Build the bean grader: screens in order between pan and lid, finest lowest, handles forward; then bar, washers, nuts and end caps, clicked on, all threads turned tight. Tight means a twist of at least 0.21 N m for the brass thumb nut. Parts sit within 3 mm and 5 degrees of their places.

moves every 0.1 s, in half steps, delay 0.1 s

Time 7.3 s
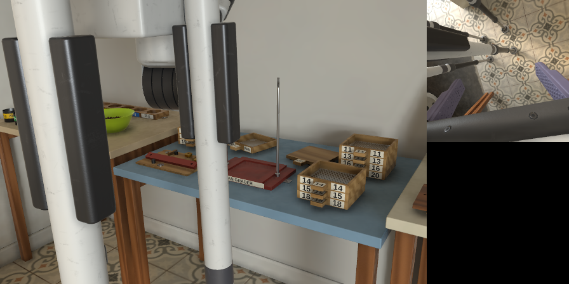C518 R416526470495590457427526563110e502495525

R478466427445538494500e527490486
R469458432442542491500e527490486
R460448442439548490500e528488484
R450438454434554487500e532490482
R439428471432558488500e532492482
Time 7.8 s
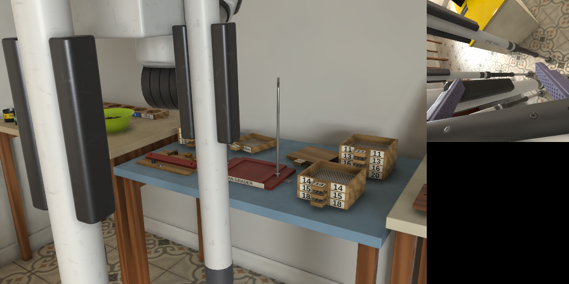C518 R408514453476558422457565562110e509491521

R429424491432562488500e532492482
R421426518432566488500e531492480
R416434545431570484500e531492480
R412444574430574483500e526496484
R412454597434576481500e517498490
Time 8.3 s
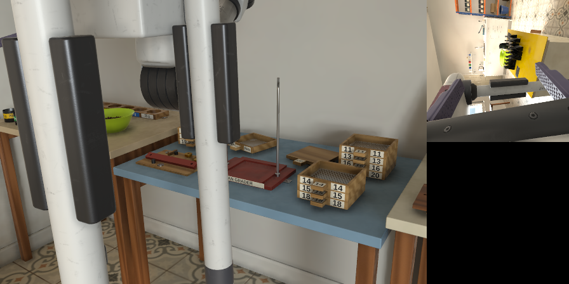C518 R387496460433515427496597524110e516489516

R417464612438574480500
R427474624439572479500
R441490632441572477500
R457512636440572475500
R476532636441572472500e497502503
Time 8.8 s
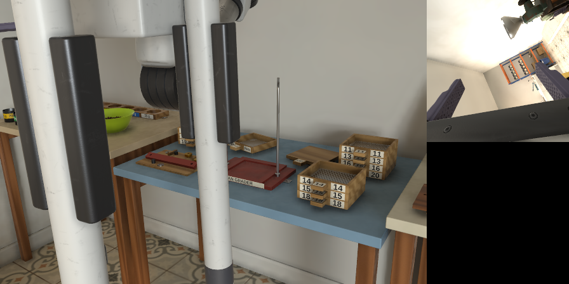C518 R369491492402505479513593464110e517489516

R494550632442570470500e497502503
R513566621444568467500e497502503
R529578606444566467500e495502504
R548582598444566467500e497502503
R566576602441570470500e501506504
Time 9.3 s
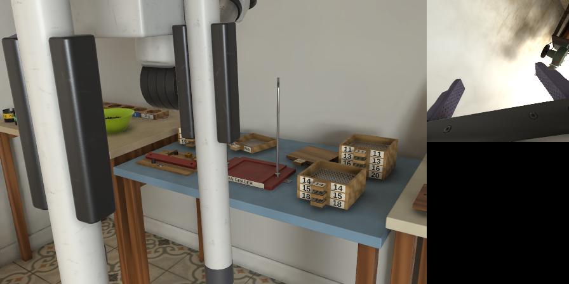C518 R372507520408532524501562422110e516489517

R585562608435578479500e508514504
R598550607430584487500e514520503
R606546594431586491500e515522505
R609544574433582492500e515522505
R610542552439578490500e514520503
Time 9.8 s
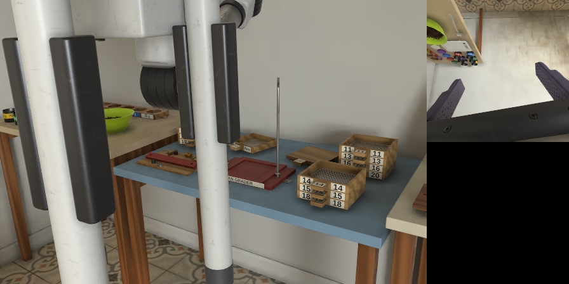C518 R396522546443568546446512417110e519494518

R608540534443572489500e513520502
R602534519447566487500e511520502
R596528506453560487500e511518502
R588520496457556486500e510516503
R580514491461550486500e510516503
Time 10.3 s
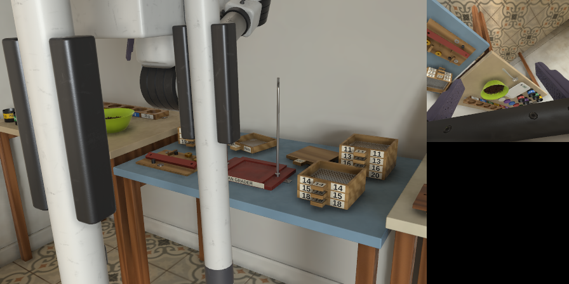C518 R425532551479593529406488468110e524500518

R570510488466542487500e507514502
R563506486470536487500e507514502
R554504485474530486500e505512502
R544500486479526488500e503508501
R536500489483520489500e503508501
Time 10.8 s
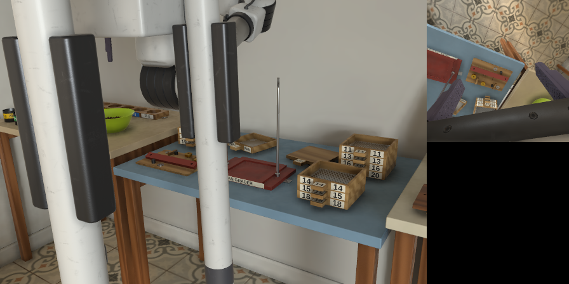C518 R440533548494599508400494499110e526504519

R527498492488514491500e503506501
R519498493492510494500e503506501
R511500496495506498500e502502499
hold
hold
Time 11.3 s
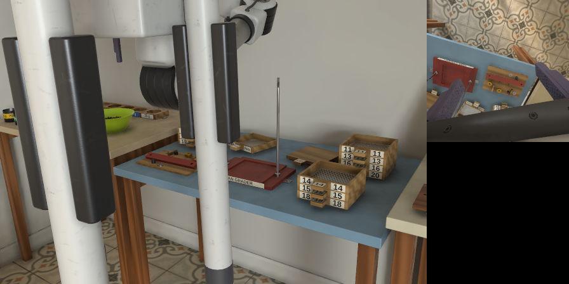C518 R445533546500600500401500510110e527505519

hold
B501502500
B504507500
B508515500
B513522500
B516529500
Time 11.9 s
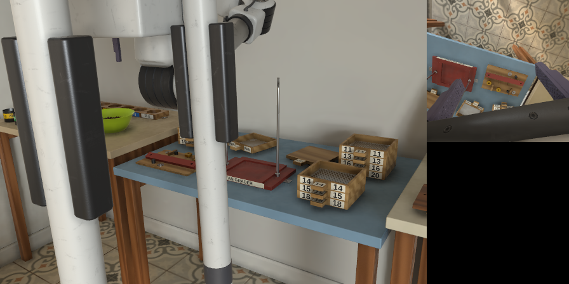C518 R443533550500600500401500510110e524505524

B519534501
B521538501
R498500501 B523540501
B523540500
B522539500
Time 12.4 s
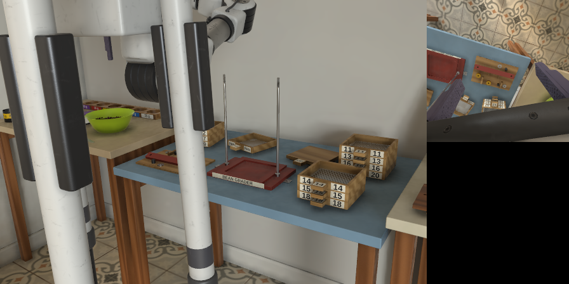C518 R432533569500600500400500510110e512505544

B520536500
B517531500
B514525500
B510518501
B506511501
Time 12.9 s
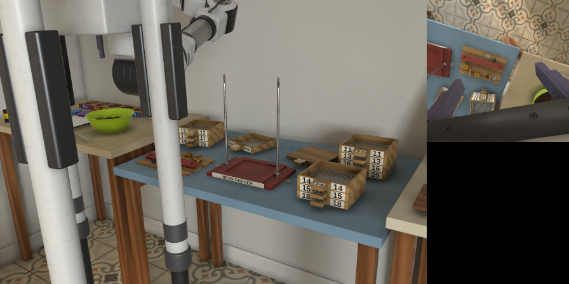C518 R422533586500600500400500510110e503505559

hold
hold
hold
hold
hold
